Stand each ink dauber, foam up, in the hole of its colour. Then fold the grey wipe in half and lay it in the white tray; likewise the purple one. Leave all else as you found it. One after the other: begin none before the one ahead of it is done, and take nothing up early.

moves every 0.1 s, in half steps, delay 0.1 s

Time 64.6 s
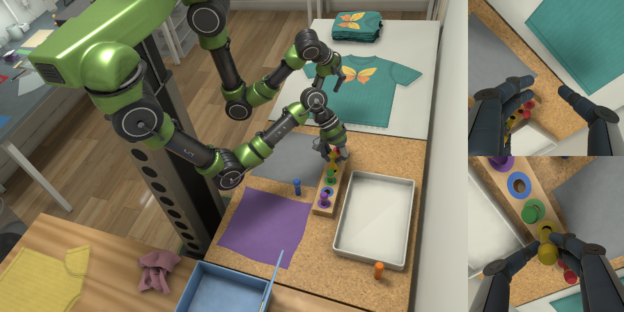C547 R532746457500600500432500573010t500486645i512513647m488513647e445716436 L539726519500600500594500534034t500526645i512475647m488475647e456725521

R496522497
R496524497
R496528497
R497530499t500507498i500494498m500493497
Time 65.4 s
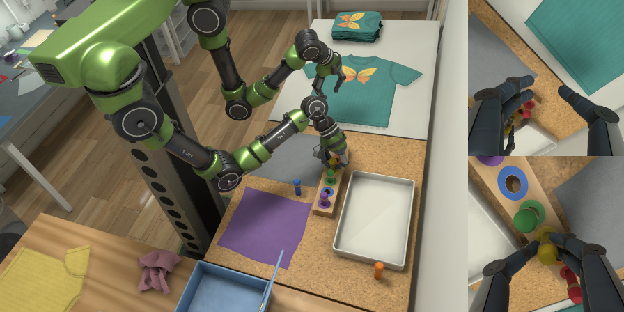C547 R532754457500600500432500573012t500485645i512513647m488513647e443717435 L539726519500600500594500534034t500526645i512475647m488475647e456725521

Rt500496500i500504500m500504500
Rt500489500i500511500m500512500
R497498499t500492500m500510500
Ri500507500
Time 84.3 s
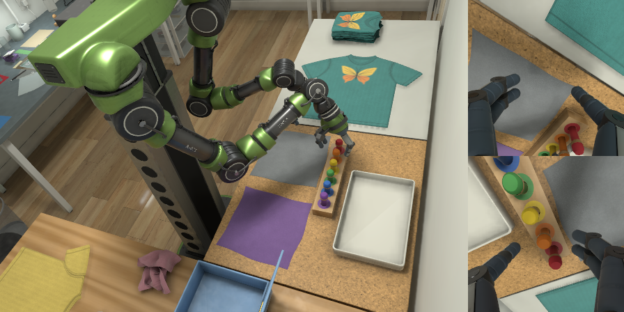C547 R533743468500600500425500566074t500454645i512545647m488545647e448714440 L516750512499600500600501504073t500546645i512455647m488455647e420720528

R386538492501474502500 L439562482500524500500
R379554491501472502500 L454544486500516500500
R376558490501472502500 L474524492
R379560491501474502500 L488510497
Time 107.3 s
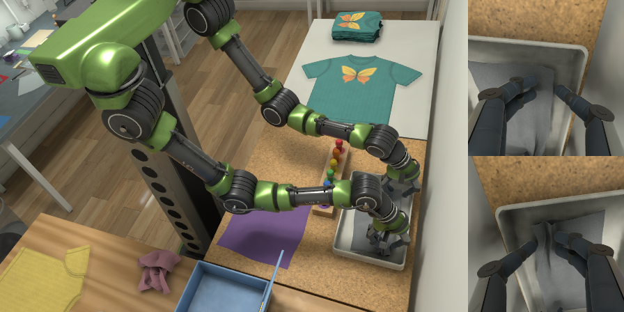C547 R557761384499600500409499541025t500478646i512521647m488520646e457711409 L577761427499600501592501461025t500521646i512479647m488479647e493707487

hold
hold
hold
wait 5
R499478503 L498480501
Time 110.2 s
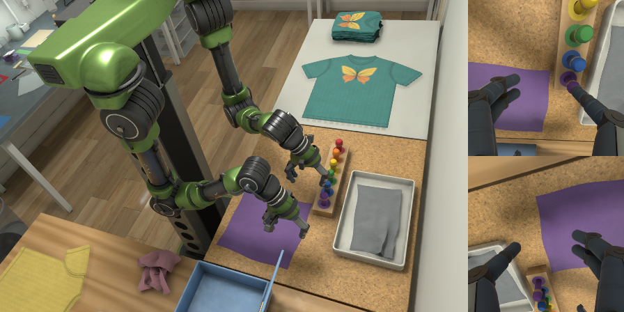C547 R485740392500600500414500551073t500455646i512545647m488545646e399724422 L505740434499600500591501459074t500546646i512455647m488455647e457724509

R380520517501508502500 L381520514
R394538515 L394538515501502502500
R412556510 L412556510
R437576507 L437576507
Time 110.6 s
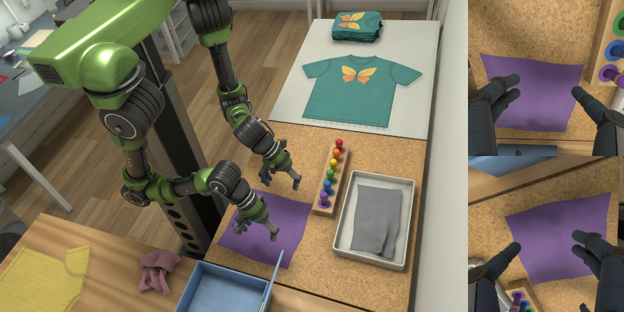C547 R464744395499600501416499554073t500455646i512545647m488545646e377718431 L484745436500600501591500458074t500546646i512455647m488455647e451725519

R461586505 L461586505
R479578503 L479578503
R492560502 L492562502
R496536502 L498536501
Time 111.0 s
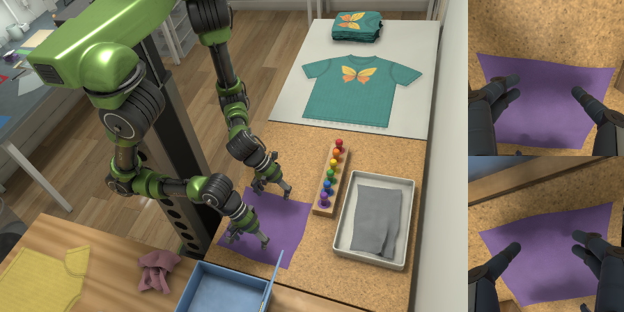C547 R457758395499600501416499555073t500454646i512545647m488545646e365712438 L477758437499600501591501458074t500546646i512455647m488455647e450725526

hold
hold
hold
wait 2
R502498499
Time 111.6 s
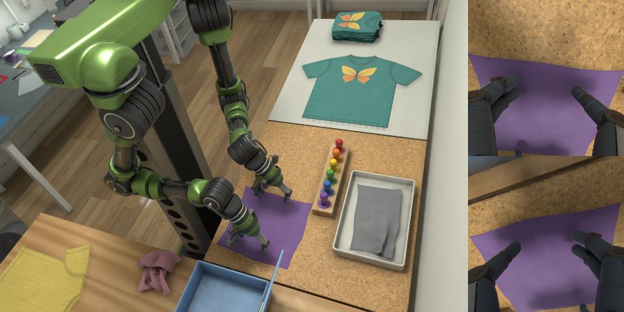C547 R457762395499600501416499555073t500454646i512545647m488545646e364711438 L477762437499600501591501458074t500546646i512455647m488455647e450725527

hold
hold
hold
R496510497499502498500 L498510501
R495522494499504498500 L498520501500502500500
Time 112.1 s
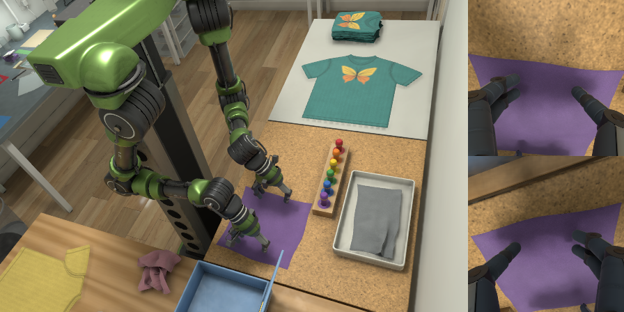C547 R458761395499600501416499555073t500454646i512545647m488545646e364711439 L477762437499600501591501458074t500546646i512455647m488455647e450725527

R495528494 L499526503
R496524495500504500500 L501524502
R496518497 L501518502
R497514499 L500514500
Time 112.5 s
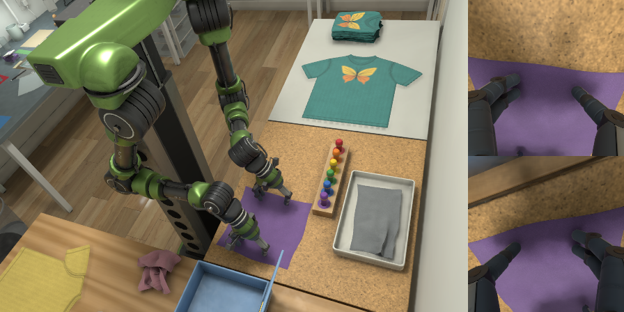C547 R457765394500600500417499556073t500454646i512545647m488545646e364711440 L477765437499600501590501457074t500546646i512455647m488455647e450725528

hold
hold
hold
hold
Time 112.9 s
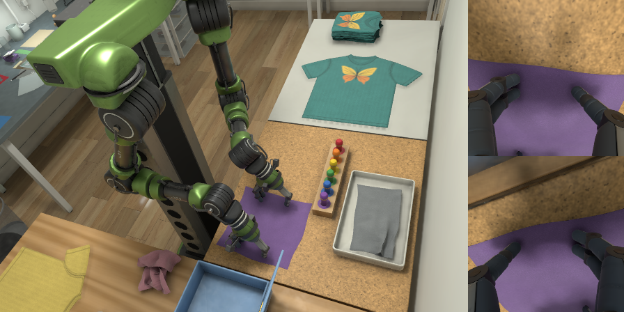C547 R457767394499600500418499557074t500454645i512545646m488545646e364711440 L478767437500600501590501457074t500546646i512455647m488455647e449725529

Rt500499499 L500504500500500500500
R500504500
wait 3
Rt500506500i500495500m500495500 Lt500495500i500505500m500505500
hold
Ri500495500m500495500
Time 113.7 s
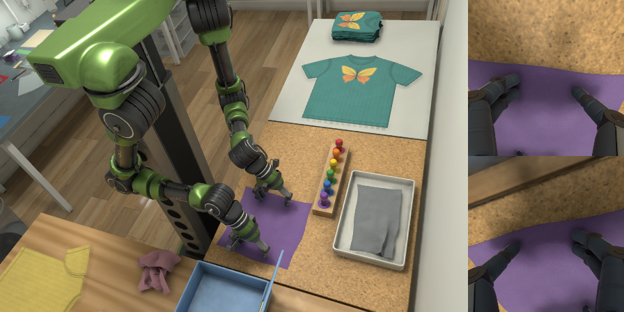C547 R457767394499600501418499557073t500454645i512545646m488545646e365711440 L478767437500600501590501457073t500546646i512455647m488455647e449725529

Rt500506500i500495500m500495500 Lt500495500i500505500m500505500
L500502500500498500500t500495500i500505500m500505500
Rt500505500i500495500m500499500 Li500505500
R500504500500502500500t500505500i500495500 Lt500495500i500505500m500505500
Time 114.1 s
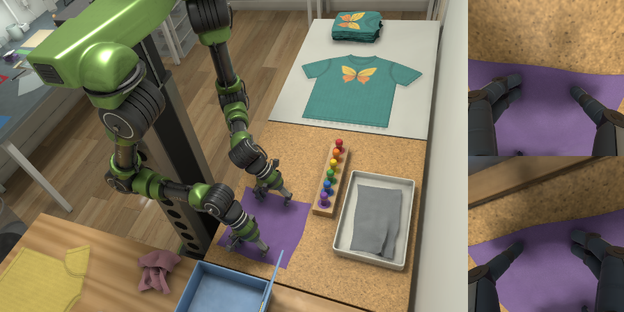C547 R456767394499600501418499557067t500459645i512543646m488543646e365711440 L477767437500600501590501457068t500543646i512458647m488457647e449725529

L500504500t500495500i500505500m500505500
Rt500505500i500499500 Li500505500
R500504500 Lt500495500i500505500m500505500
hold
Rt500505500 L501504502500498500500t500495500i500505500m500505500
Rt500502500i500498500m500498500 Lt500495500i500505500m500505500
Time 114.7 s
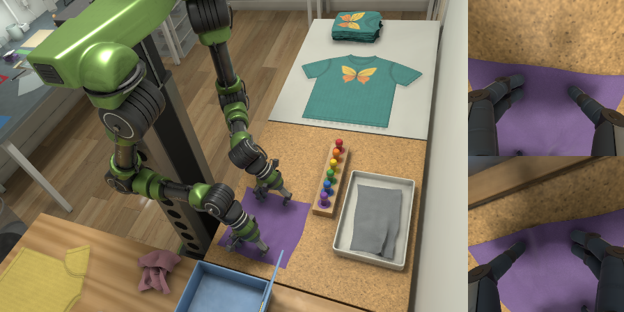C547 R457767394499600501418499557064t500462645i512543646m488544646e365711440 L477767437500600501591501458062t500540646i512462647m488460647e450725528

R498504501500502500500t500507499i500494500m500494500 Li500500499
Rt500512498i500490500m500490500 Lt500495500m500505500
Rt500514498i500488500m500488500 L500506500t500495500i500499500
R502504499t500512498i500487499m500487499
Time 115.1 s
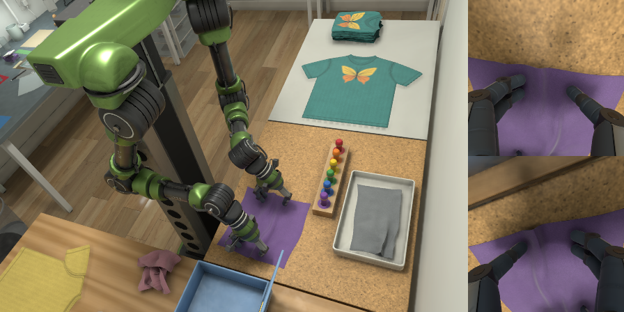C547 R456767394499600501419499558055t500470644i512541646m488542646e364711440 L477767437500600500591500458059t500538646i512462646m488462647e450725528

Rt500509499i500486499m500487499 L500506500500498500500t500499500m500501500
R504506498t500507499i500486499m500488499 Lt500495499i500504500m500504499
Rt500507499i500487499m500489499 Lt500489498i500508499m500508499
R504504498499502498500t500506499i500487499m500490499 Lt500485497i500511499m500512499
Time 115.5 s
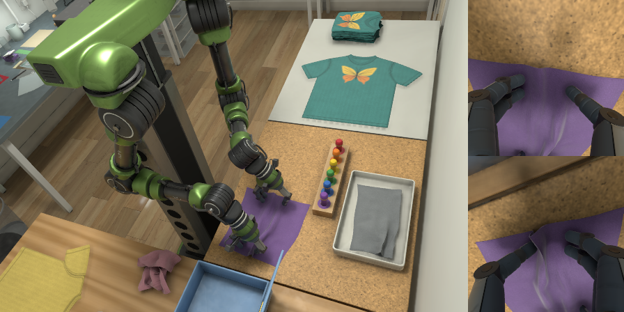C547 R456767394499600501419498558037t500480643i512535646m488533646e365711440 L477767437500600500591500459058t500537646i512462646m488462647e450725528

Rt500505499i500487498m500490499 Li500512499m500511499
Rt500505499i500486498m500493499 Lt500490498i500512499m500513499
Rt500504499i500486498m500495499 Lt500492498i500510498m500514498
Rt500504500i500488499m500495500 Lt500493499i500509499m500513498
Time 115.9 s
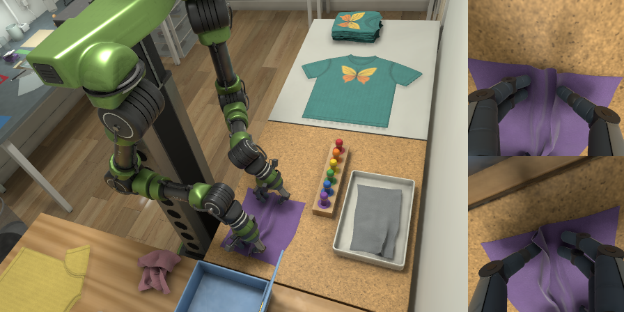C547 R456767394499600501419498559022t500486642i512528645m488522645e365711440 L477767437499600500591501459036t500523643i512471646m488467646e450725528

Rt500504500i500489499m500496500 L503504501499498498500t500494499i500507499m500512498
Ri500490499m500496500 Lt500495500i500506500m500510499
R502504499499502498500t500504499i500489498m500496499 Lt500495499i500506499m500509499
Rt500504499i500490498m500496499 Li500506499m500508499
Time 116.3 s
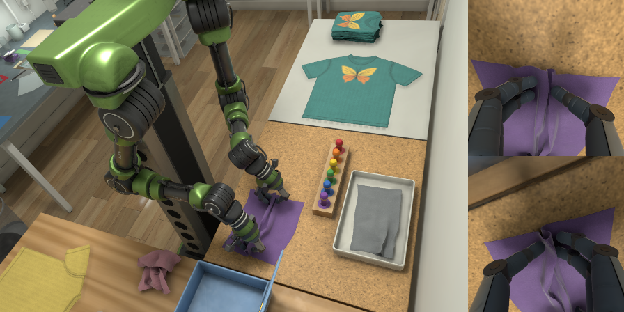C547 R456767394499600501419498559012t500491641i512522645m488517644e364711439 L477767437499600500592501460017t500514642i512480645m488479645e450725529

Ri500490498 Lt500496499i500506499m500507499
Rt500503500m500497500 Lt500496500i500505500
Rt500503500i500492499 Li500504500m500504500
Ri500493499m500497500 Lt500496500i500504500m500504500
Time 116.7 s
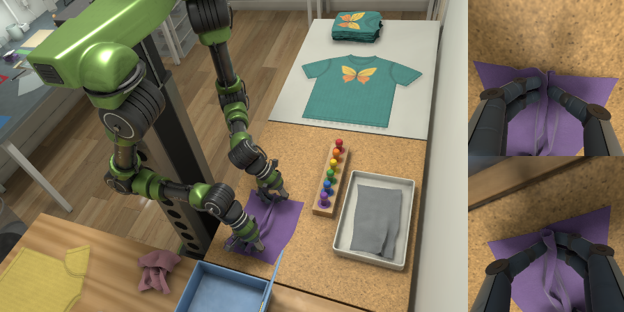C547 R456767394499600501420499560005t500493641i512517644m488514644e364711439 L477767437500600500592500460007t500510641i512486644m488486644e450725529

Rt500504499i500493499 Li500505499
Ri500492499m500497500 Lt500496499i500506499m500504499
Rm500497499 Lm500504499
Rt500503499i500493498m500496499 Lt500497499i500505499
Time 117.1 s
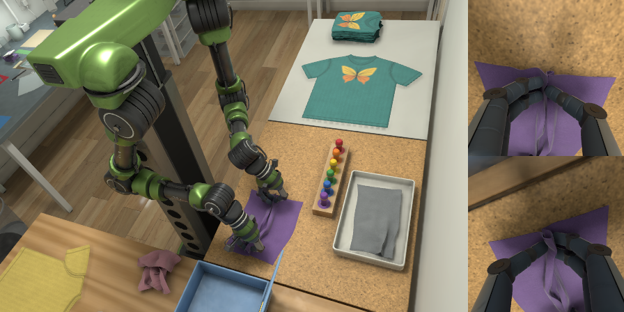C547 R456767394499600501420499560000t500496641i512515645m488512644e364711439 L477767437500600500592500460000t500507641i512489644m488489644e450725529

Rt500503499i500493498 Lt500497499m500503499
Ri500493498 Lm500503500
Li500504499
Lt500497499
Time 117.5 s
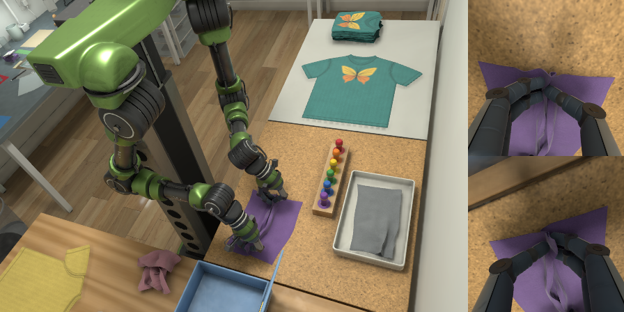C547 R456767394499600501420499560000t500497641i512514644m488511644e364711439 L477767437500600500592500460000t500506641i512490644m488491644e450725529

Rt500503499i500493499 Lt500496499m500504499
L502498499t500491496i500508497m500508497
Rm500496499 L502494499t500486493i500512495m500512495
L502490499t500489495i500510496m500509496
Ri500493498 L500490500t500504501i500497500m500497500
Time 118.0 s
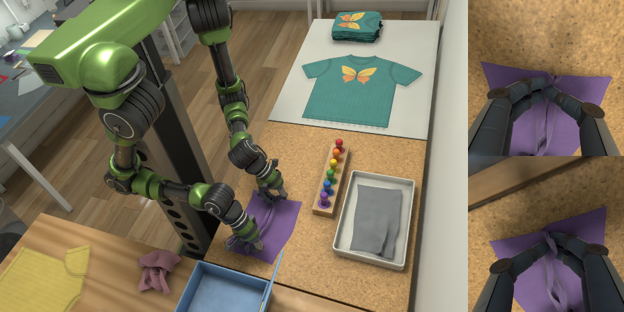C547 R456767394499600501420499560000t500497641i512513645m488511644e364711439 L477767437500600500592500460000t500504641i512492644m488492644e450725529

Rt500504499 Lt500521504i500482502m500482502
Lt500528505i500476503m500476503
Rm500496499 Lt500524503m500479502
Ri500492498 Lt500513501
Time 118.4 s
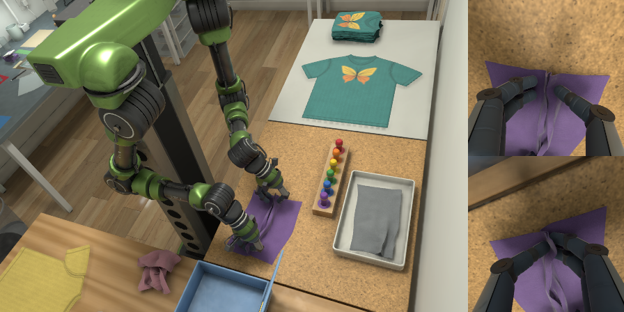C547 R456767394499600501420499560000t500497642i512513645m488511644e364711439 L477766437500600500592500460032t500525645i512475646m488476646e450725528

hold
Rt500504498m500495498
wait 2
L500498500
hold
L500496500
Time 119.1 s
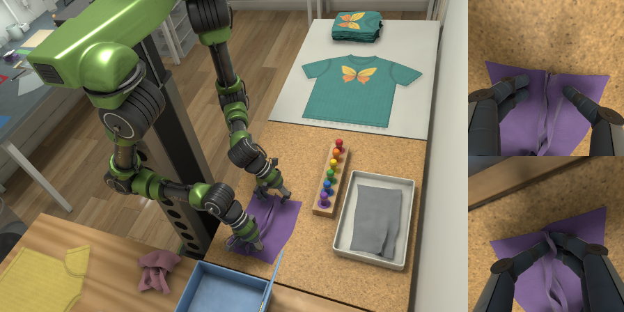C547 R456767394499600501420499560000t500497642i512513645m488511645e364711439 L477766438500600500592500460048t500533645i512468647m488468646e450725528

hold
L502496499
L502496499
L502494499
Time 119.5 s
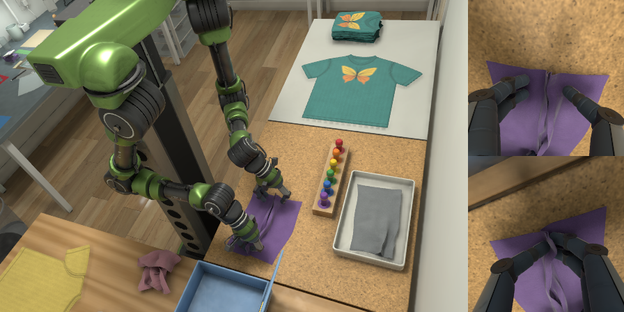C547 R456767394499600501420499560000t500497642i512513645m488511645e364711439 L477765438500600500592500460048t500533645i512468647m488468646e450725528

L500492500
L500490500
L499490498
L499490498
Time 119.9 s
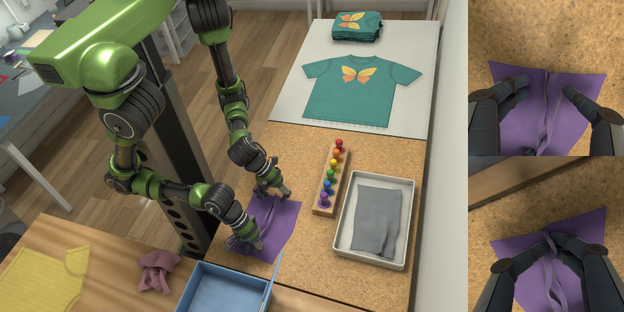C547 R456767394499600501420499560000t500497642i512513645m488511645e364711439 L477764438500600500592500460048t500533645i512468647m488468646e450725528

L500490500
L500492500
L500494500
hold
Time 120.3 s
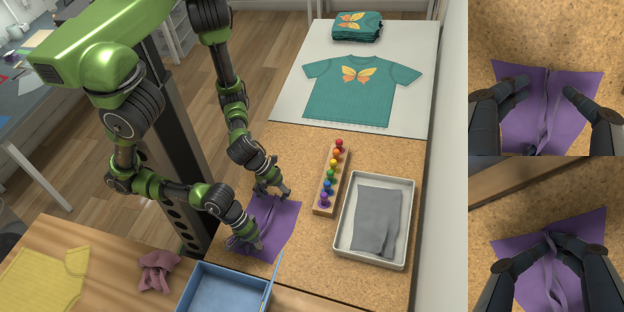C547 R456767394499600501420499560000t500497642i512513645m488511645e364711439 L477762437500600500592500460048t500533645i512468647m488468646e450725528

hold
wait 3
L502502499
hold
hold
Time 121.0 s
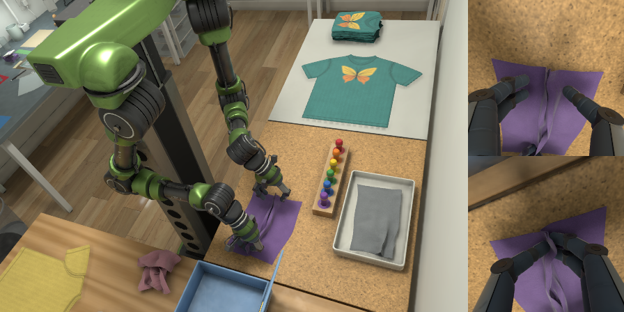C547 R456767394499600501420499560000t500497642i512513645m488511645e364711439 L477762437500600500592500460048t500533645i512468647m488468646e450725528

hold
L504512498501502502500t500497500i500504500m500503500
L505522497501504502500t500495500i500505500m500505500
L505526497501504502500
L504524498500504500500
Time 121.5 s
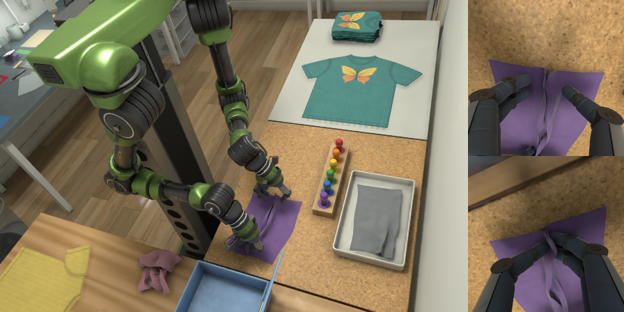C547 R456767394499600501420499560000t500497642i512513645m488511645e364711439 L478764437499600501591501459043t500531645i512471647m488470646e450725527

L502518499t500491498i500507498m500507499
L502514499500502500500t500500501i500501500m500501500
Lt500501500i500499500
Lt500504501
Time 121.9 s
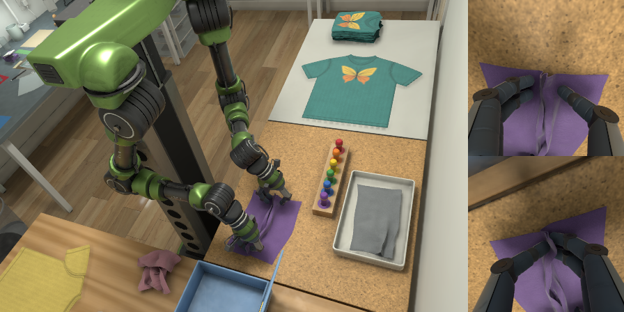C547 R456767394499600501420499560000t500497642i512513645m488511645e364711439 L478767437499600501590501457032t500525645i512475646m488475646e449725528

Lt500505501
Li500497501
Lt500506501m500498501
Li500496501
L500504500501500502500t500507502m500497501
L500502500
Lt500506502i500496502
Lt500506501i500497501
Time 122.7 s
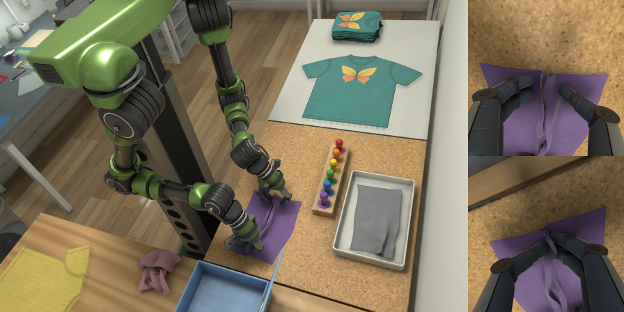C547 R456767394499600501420499560000t500497642i512513645m488511645e364711439 L478767437499600501590501457036t500527645i512473646m488473647e449725528

Lt500506501m500500499
Lt500506501m500501500
hold
Li500498500
hold
Lt500498501i500504500m500505500
Lt500496500i500505500m500506500
Lt500495500i500506500m500506500
